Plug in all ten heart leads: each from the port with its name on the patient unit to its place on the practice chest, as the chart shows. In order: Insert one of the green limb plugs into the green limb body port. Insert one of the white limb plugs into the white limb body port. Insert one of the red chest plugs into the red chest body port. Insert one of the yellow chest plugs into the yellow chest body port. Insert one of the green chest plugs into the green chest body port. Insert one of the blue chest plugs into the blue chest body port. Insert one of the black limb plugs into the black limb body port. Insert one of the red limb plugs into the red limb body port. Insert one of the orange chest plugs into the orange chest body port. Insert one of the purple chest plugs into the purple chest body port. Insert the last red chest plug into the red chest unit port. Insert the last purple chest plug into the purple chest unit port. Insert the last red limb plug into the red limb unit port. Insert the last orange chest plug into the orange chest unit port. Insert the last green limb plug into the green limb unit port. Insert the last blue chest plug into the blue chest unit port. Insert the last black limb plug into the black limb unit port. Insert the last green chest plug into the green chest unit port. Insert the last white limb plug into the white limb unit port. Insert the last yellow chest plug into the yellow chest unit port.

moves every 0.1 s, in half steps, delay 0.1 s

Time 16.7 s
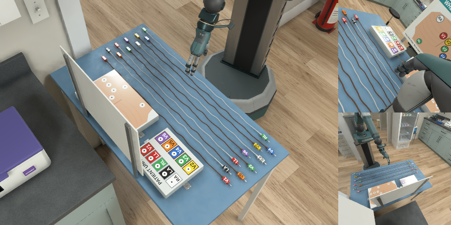C556 R537756484500600500448500415096t515488623i521606624m504606625e585649570

hold
R500496500
R500484500e500486500
R500470500e500470500
R500458500e500460500
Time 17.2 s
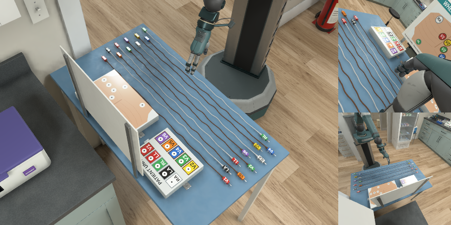C556 R536753484500600500448500415096t515488623i521606624m504606625e585646570

R500450500e502456504
R500452500e501458503
R500460500e500460500
R500464500e498460499
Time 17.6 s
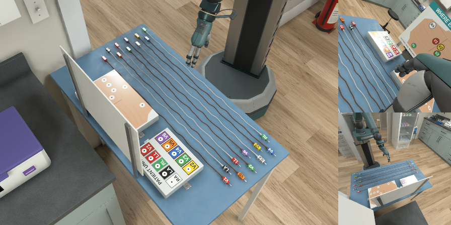C556 R537743484500600500448500415096t515488623i521606624m504606625e585639570

R500460500e500458500
R500456500e500458500
R500458500e500458500
R500458500e500458500
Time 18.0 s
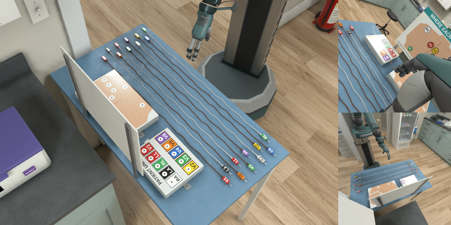C556 R537734484500600500448500415096t515488623i521606624m504606625e585630570

R500460500e500460500
R500464500e498462499
R500474500e496466495
hold
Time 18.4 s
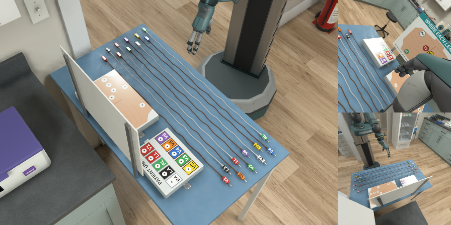C556 R537726484500600500448500415096t515488623i521606624m504606625e585619570

hold
hold
hold
hold
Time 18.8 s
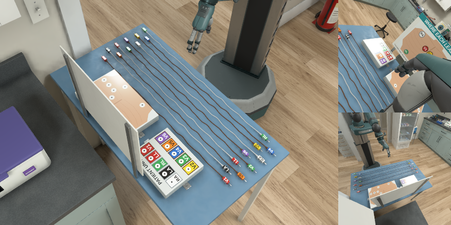C556 R537726484500600500448500415096t515488623i521606624m504606625e585619569

hold
B503500506
B508500517
B514500530
B520501542
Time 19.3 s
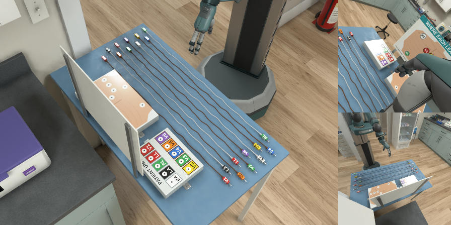C556 R539725481500600500450500414096t515488623i521606624m504606625e585619567

R501500498 B525501554
B529502561
R503500499 B532502568
B534502572
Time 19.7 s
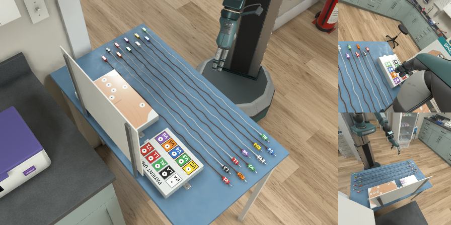C556 R563725457500600500466500406096t515488623i521606624m504606625e593618548

R501500498 B535503575
B535503575
B533502570
B531502564
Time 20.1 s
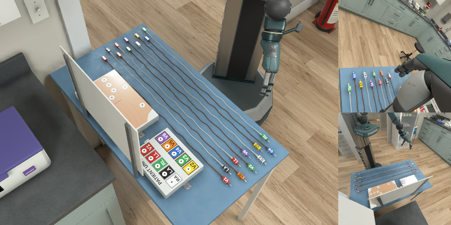C556 R594726436500600500486500401096t515488623i521606624m504606625e603618534

B528502560
B524502551
B519501539
R498498503 B513501526
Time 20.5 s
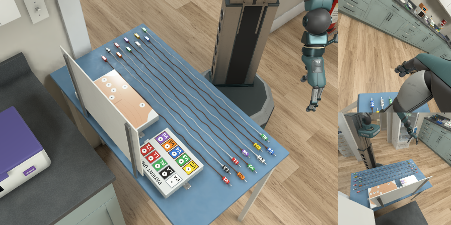C556 R627726422500600500506500400096t515488623i521606624m504606625e618618519

R496498502 B507501514
R496498502 B503501502
B503501491
B507500479
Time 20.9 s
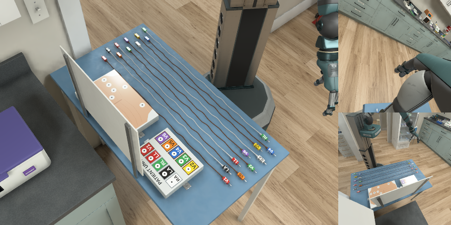C556 R632725420500600500509500400096t515488623i521606624m504606625e619618517

R499500497 B512500467
R498502496 B516500456
B519500446
R498500499 B522499437
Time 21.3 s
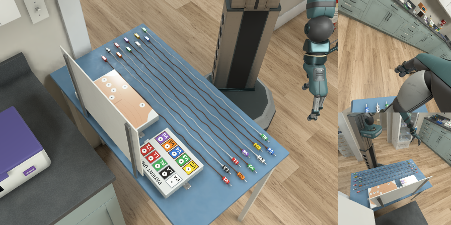C556 R617725414500600500500500400096t515488623i521606624m504606625e613618512

B525499430
B527499425
R498500499 B529498420
R497500501 B529498417
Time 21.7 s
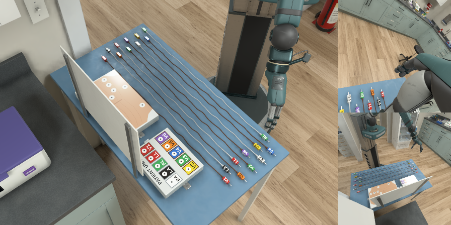C556 R578725405500600500478500402096t515488623i521606624m504606625e593618501

B529498417
B529498419
B528498423
B526498427
